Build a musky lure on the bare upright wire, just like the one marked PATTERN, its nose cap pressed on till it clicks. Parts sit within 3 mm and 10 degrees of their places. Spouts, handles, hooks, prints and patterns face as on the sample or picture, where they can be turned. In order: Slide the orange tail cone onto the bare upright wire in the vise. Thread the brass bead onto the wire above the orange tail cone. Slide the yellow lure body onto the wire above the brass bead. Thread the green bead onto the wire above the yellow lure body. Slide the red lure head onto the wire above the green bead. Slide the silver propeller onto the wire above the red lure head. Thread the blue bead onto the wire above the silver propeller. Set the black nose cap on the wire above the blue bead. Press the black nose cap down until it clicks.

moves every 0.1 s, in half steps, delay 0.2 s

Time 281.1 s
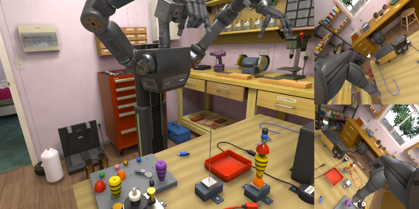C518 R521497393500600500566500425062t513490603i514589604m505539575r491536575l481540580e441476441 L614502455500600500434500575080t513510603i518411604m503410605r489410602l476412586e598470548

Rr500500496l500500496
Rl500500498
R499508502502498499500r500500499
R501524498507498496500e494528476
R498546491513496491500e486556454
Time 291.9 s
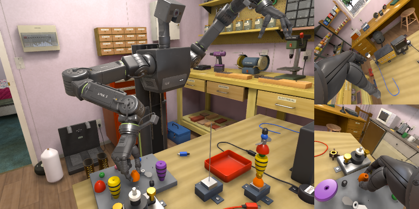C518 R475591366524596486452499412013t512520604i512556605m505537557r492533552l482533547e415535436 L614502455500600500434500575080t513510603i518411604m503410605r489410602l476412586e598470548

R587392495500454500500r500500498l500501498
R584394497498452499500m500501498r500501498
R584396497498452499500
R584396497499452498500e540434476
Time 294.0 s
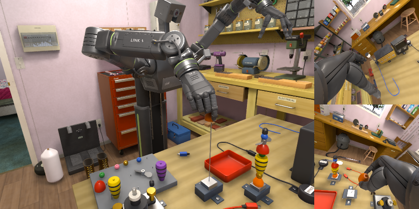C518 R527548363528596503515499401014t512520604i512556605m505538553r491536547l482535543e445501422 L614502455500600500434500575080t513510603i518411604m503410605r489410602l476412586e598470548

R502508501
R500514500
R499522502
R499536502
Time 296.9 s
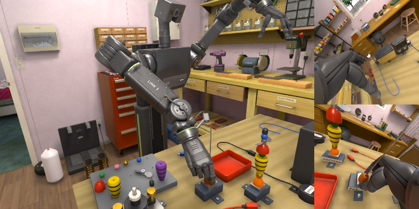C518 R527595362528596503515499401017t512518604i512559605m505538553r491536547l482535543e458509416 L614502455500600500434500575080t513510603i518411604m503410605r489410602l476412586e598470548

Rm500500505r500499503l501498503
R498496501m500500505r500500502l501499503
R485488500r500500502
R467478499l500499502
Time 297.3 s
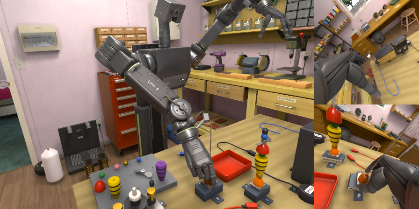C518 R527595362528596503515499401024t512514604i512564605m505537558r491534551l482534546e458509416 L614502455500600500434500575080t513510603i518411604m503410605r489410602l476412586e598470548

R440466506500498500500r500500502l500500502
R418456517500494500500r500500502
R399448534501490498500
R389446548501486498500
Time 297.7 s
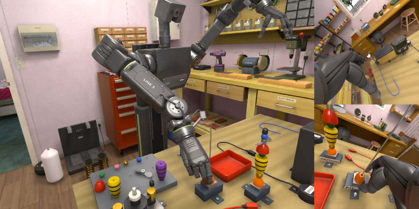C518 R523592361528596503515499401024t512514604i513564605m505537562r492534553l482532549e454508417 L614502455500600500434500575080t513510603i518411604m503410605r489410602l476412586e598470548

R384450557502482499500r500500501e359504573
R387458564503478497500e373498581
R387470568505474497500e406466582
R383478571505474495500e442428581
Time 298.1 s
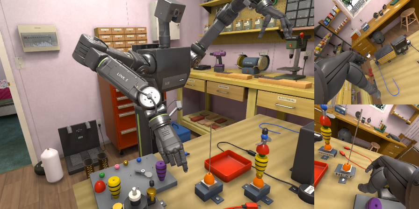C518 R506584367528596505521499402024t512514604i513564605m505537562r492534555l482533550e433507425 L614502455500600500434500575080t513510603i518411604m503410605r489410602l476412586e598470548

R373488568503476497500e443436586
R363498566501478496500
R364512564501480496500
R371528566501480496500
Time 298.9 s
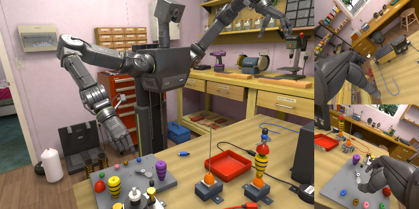C518 R468583386530594514544499410024t512514604i513564605m505537562r492534555l482533550e406505453 L614502455500600500434500575080t513510603i518411604m503410605r489410602l476412586e598470548

R479532515
hold
hold
hold
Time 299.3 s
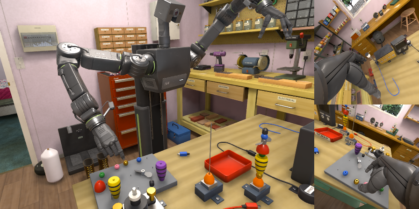C518 R459591391531594516548500412024t512514604i513564605m505537562r492534555l482533550e401511459 L614502455500600500434500575080t513510603i518411604m503410605r489410602l476412586e598470548

hold
R499498502
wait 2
R507506506t500502500i500498500
R514514510
R520522512t501507499i501493499m500500499r500500499l500500499
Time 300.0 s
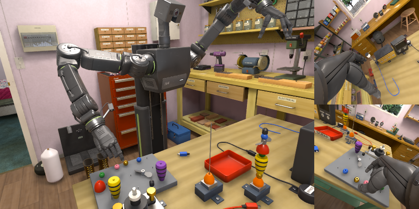C518 R459592392530594517548500412024t512514604i513564605m505537562r492534555l482533550e401512458 L614502455500600500434500575080t513510603i518411604m503410605r489410602l476412586e598470548

R520524512t500504500i500497500m500500501r500499500l501500500
R514526508t500504500i500496500m500499500r500500499
R510526507t500500501i499500500m500500501r500500501l500500501
R505524505t500502500i500497500
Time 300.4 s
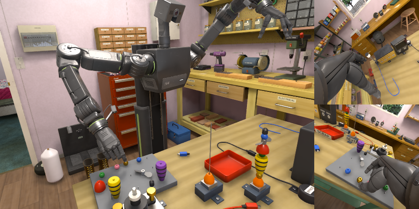C518 R461595393530594517548500412016t513519604i513559605m505537561r492534555l482533549e402512457 L614502455500600500434500575080t513510603i518411604m503410605r489410602l476412586e598470548

R503520505t500499500i500501500
R501514502
Rt500499500
hold
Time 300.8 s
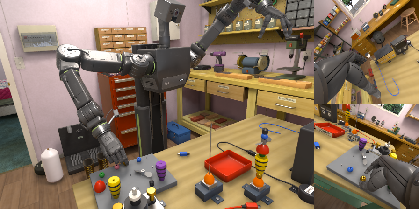C518 R462599393530594516548500412015t513520604i513558605m505537562r492534556l482533550e403514455 L614502455500600500434500575080t513510603i518411604m503410605r489410602l476412586e598470548

hold
hold
Rt500505500i500495500
hold
Rt500505500i500495500
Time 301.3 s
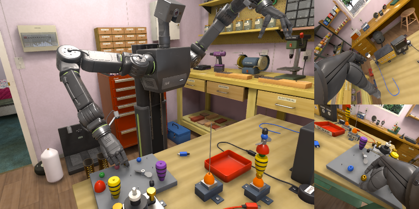C518 R462600393530594516548500412016t512519604i513560605m505537562r492534556l482533550e403514454 L614502455500600500434500575080t513510603i518411604m503410605r489410602l476412586e598470548

Rt500504500i500495500
Rt500504500i500495500
Rt500504500i500495500
Rt500504500i501495500
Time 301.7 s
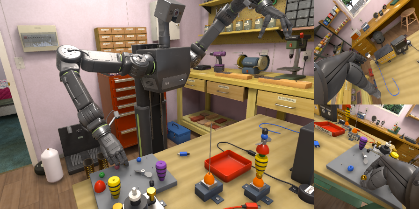C518 R462600393530594516548500412007t513525604i513553605m505537562r492534556l482533550e403514454 L614502455500600500434500575080t513510603i518411604m503410605r489410602l476412586e598470548

Rt500503499i500497499
Rt500507497i501493497m500500498r500500498l501500498
Rt501511496i502489495m500500497
R501488502t502512496i502489496r500500497
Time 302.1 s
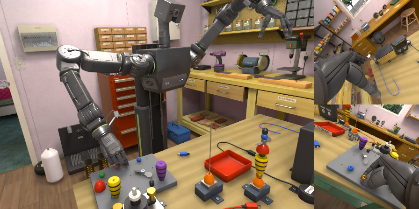C518 R462600393530594516548500412005t513526605i513551606m505537562r492534556l482533550e403514454 L614502455500600500434500575080t513510603i518411604m503410605r489410602l476412586e598470548

R501468502t502511497m500500497l501500498
R516444496m500500497r500500498
R540424484499504502500r500500498l500500498
R566410471499508502500m500500497r500500498l500500498
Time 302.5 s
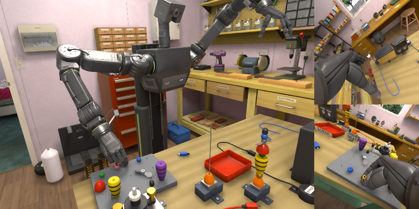C518 R463598393530594516548500412004t513527604i513550605m506537559r492534553l483533548e403513455 L614502455500600500434500575080t513510603i518411604m503410605r489410602l476412586e598470548

R586404460500512500500e559418454
R597402457501514498500m500500498r500500498l500500498
R602402454499514498500m500500498r500500498
R606402455499516498500
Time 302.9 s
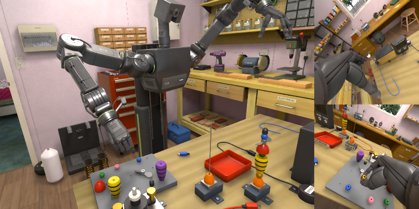C518 R472584388530594515544501410004t513527604i513550605m506537556r492534551l482533546e408504451 L614502455500600500434500575080t513510603i518411604m503410605r489410602l476412586e598470548

R606402455499516498500m500500498r500501498l500501499
R608402455499516498500e605416465
R607402457499516498500
R606402455499516498500
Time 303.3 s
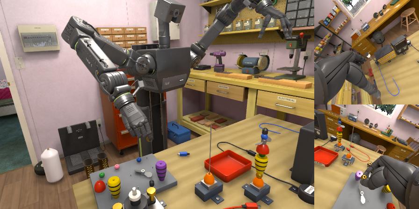C518 R487569380531594512536500407004t513527604i513550605m506537554r492534549l482533544e421490444 L614502455500600500434500575080t513510603i518411604m503410605r489410602l476412586e598470548

R606404457499516498500m500501499r500501499l500501499
R604410456501514498500e573478475
R601420458501510498500e556502464
R595440458e544524454
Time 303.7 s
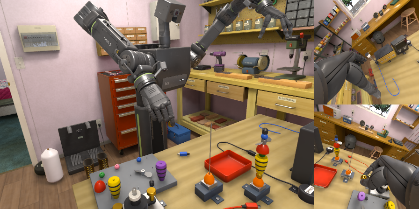C518 R504555373532594510528500404004t513527604i513550605m506538553r492535548l482534543e437479441 L614502455500600500434500575080t513510603i518411604m503410605r489410602l476412586e598470548

R587462458499504498500e549526451
R577484463e554526455
R565502468e551526460
R548512478e538526467
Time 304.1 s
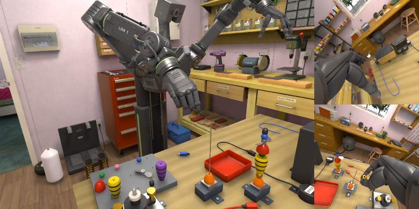C518 R519546366533594509524501403004t513527604i513550605m506538552r492535547l482535543e445480435 L614502455500600500434500575080t513510603i518411604m503410605r489410602l476412586e598470548

R529514487e523520477
R512510495e512512487
Re506506493
hold
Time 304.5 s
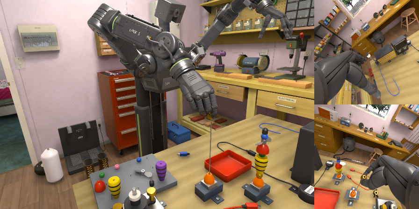C518 R527547362533594509524500403004t513527604i513550605m506538552r492535547l482535543e452484429 L614502455500600500434500575080t513510603i518411604m503410605r489410602l476412586e598470548

hold
hold
R499506504
R499512504
R499520504
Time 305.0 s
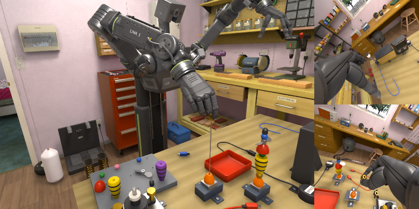C518 R527548362533594508524500403004t513527604i513550605m506538552r492535547l482535543e452484429 L614502455500600500434500575080t513510603i518411604m503410605r489410602l476412586e598470548

R499528504e503514488
R499544504e502524484
R499564502e508528479
R499586502e512538472
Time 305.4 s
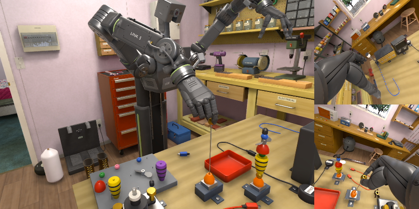C518 R527551362533594508524500403004t513528604i513550605m506538552r492535547l482535543e453485428 L614502455500600500434500575080t513510603i518411604m503410605r489410602l476412586e598470548

R499604502e523538471
R499614504t503511497r499501499e524548467
R499616504e520556466
R499612504
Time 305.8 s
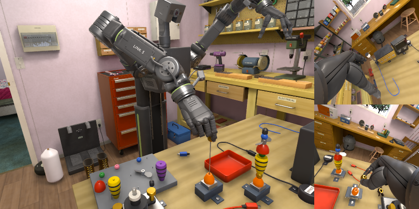C518 R527565362533594508524500403004t513528604i513550605m506538552r492535547l482535543e454490425 L614502455500600500434500575080t513510603i518411604m503410605r489410602l476412586e598470548

R499604504
R499582504
R499558504e511538482
Re511520491
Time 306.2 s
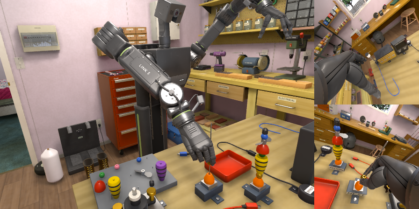C518 R527583362533594509524500403004t514528604i513550605m506538552r491536547l482535543e457499420 L614502455500600500434500575080t513510603i518411604m503410605r489410602l476412586e598470548

R499512504
hold
hold
hold
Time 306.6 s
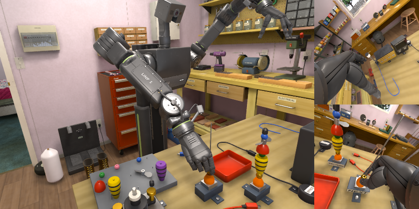C518 R527588362533594508524500403004t514528604i513550605m506538552r491536547l482535543e457503418 L614502455500600500434500575080t513510603i518411604m503410605r489410602l476412586e598470548

R499500502t500508498i501492498
Rt500503499i500497499
Rt500499500i500501500
Rt500499500
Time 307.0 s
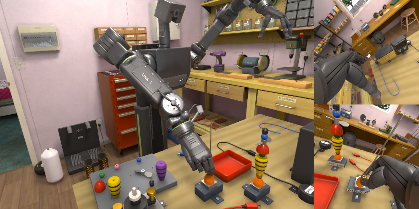C518 R527589362533594508524500403004t514528604i513551605m506538552r491536547l482535543e457503418 L614502455500600500434500575080t513510603i518411604m503410605r489410602l476412586e598470548

R501496504t500498500i500502500
R497494503t500498500i500502500
R485486500t500494500i500506500m500500501r500499501l500500501
R466480495t500489500i500511500m500500502l500500503
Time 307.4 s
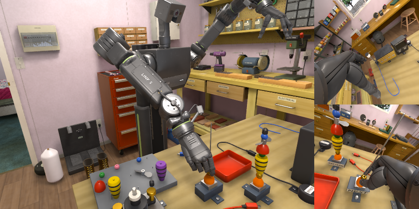C518 R527589362533594508524500403007t514525604i513552605m506538552r491536547l482535543e457503418 L614502455500600500434500575080t513510603i518411604m503410605r489410602l476412586e598470548

R436472492500504500500t499487500i499513500m500498506r500500504l500499503
R408472493499508502500m500499507r500499503l501498505
R383472494499514502500i500505500m500499506r500499506l501499503e425478531
R368478498500518500500i500502500m499500505e411486537
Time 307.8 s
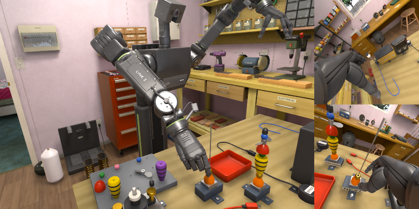C518 R521586361534594508523500403023t513514605i513564605m506537556r491535549l481534546e455501419 L614502455500600500434500575080t513510603i518411604m503410605r489410602l476412586e598470548

R359480500500522500500r500499504l500500501e407490543
R356484501500526500500r500500502l500500501e410494547
R354484503500528500500l500500501e419490550
R354484503499528502500
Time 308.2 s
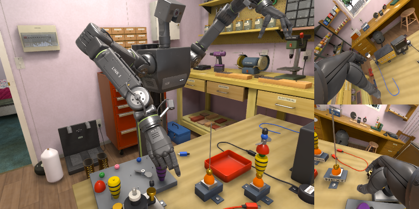C518 R500582359534594504514500401028t513511604i513567605m505536562r491534554l482533548e441498424 L614502455500600500434500575080t513510603i518411604m503410605r489410602l476412586e598470548

R354482503499528502500
R354484501499526502500
R361492500501522502500
R373502500501518502500e525452513
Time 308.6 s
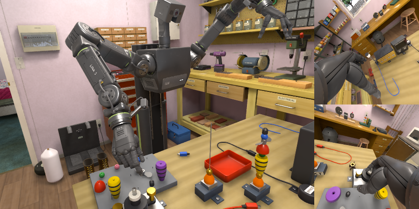C518 R478580359535594499499499400028t513511604i513567605m505536562r491534555l482533549e429496433 L614502455500600500434500575080t513510603i518411604m503410605r489410602l476412586e598470548

R406512501
R442520500
R473518501
R487512501e477524502
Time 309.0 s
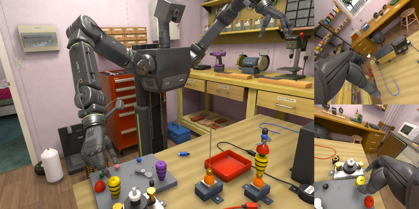C518 R459581358534594497490500401028t513511604i513567605m505536562r491534555l482533549e430490436 L614502455500600500434500575080t513510603i518411604m503410605r489410602l476412586e598470548

R495504503e482516503
Re491508502
Re498504499
Re501502498
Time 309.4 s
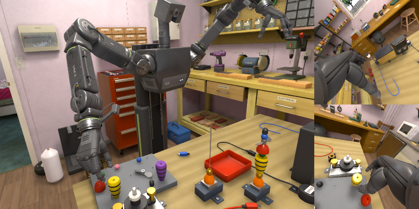C518 R457583358534594497489500401028t513511604i513567605m505536562r491534555l482533549e427492436 L614502455500600500434500575080t513510603i518411604m503410605r489410602l476412586e598470548

Re501502498
Re501502498
Re501502498
Re501502498
R503500503
R512508501
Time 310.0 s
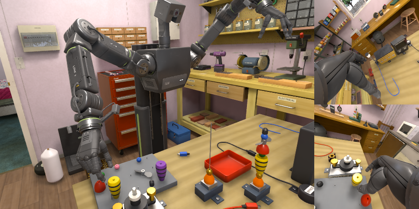C518 R457583358534594497489500401028t513511604i513567605m505536562r491534555l482533549e427493437 L614502455500600500434500575080t513510603i518411604m503410605r489410602l476412586e598470548

R523518498499500498500
R525528499
R521532498
R513532499
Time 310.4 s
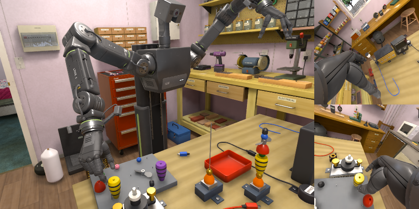C518 R459585358534594497489500401028t513511604i513567605m505536562r491534555l482533549e424496437 L614502455500600500434500575080t513510603i518411604m503410605r489410602l476412586e598470548

R508528502
R503518503
hold
hold
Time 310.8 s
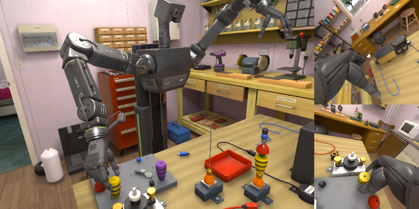C518 R461590357535594496490500401028t513511604i513567605m505536562r491534555l482533549e420504436 L614502455500600500434500575080t513510603i518411604m503410605r489410602l476412586e598470548

R499500504
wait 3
Rt500505500i500495500l501499501
hold
Rt500505500i500495500
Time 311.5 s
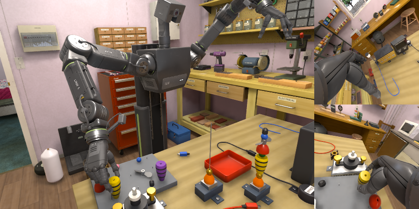C518 R461591357535594496489500401028t513511604i513567605m505536562r491534555l482533549e419506436 L614502455500600500434500575080t513510603i518411604m503410605r489410602l476412586e598470548

Rt500504500i500495500
Rt500504500i500495500
Rt500504500i500495500
Rt500504500i500494500
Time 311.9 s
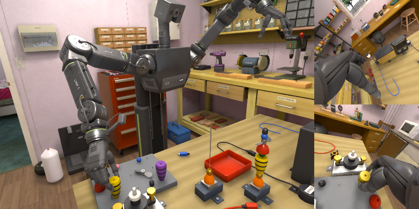C518 R461591357535594496489500401020t513516604i513561605m505536562r491534555l482533550e419506436 L614502455500600500434500575080t513510603i518411604m503410605r489410602l476412586e598470548

Rt500501500i500497500
Rt500506499i501493498m500500499r500500499l500500499
Rt500510498i501489497m501500497r500500497l500500498
R501488502t501513497i502488497
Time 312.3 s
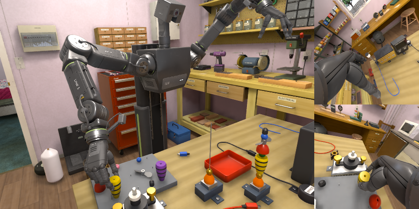C518 R461591357535594496489500401017t513518605i513559606m505536562r491534555l482533550e419506436 L614502455500600500434500575080t513510603i518411604m503410605r489410602l476412586e598470548

R501470502t501514497i501488497m500500497l501500498
R512448503m500500497r500500498l501501498
R529426506500498500500r500500498
R556412507500494500500m500500497r500500498l500500498
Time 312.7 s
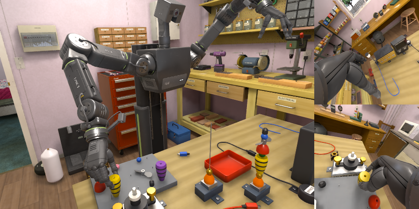C518 R461589357535594496489500401015t513519604i513558605m505536559r492534553l482533548e419505436 L614502455500600500434500575080t513510603i518411604m503410605r489410602l476412586e598470548

R579404508500490500500
R597402511500486500500m500500497r500500498l500500498
R605400511500484500500
R607400511500482500500
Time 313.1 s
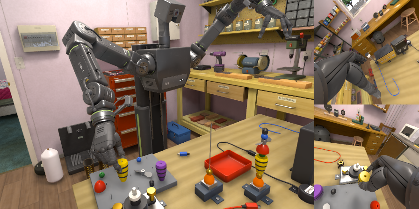C518 R470576358534594497492500400015t513519604i512558605m505536556r492534550l482533546e424495437 L614502455500600500434500575080t513510603i518411604m503410605r489410602l476412586e598470548

R607400511500482500500m500501499r500501498l500501499
R605398511500482500500
R607400511501482498500
R607400509501482498500
